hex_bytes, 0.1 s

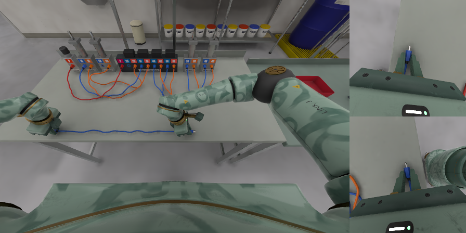R 68 504 235, 41 91 -1, 0 -1 -100, 14. L -572 504 237, -41 91 -1, 1 1 100, 14. Base. Head 0 58. Camera 520, 0 85 53, 100 0 0

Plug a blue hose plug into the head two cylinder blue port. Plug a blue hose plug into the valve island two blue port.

83F801774800800800FEE83F80C774800800800FEE800800800800800
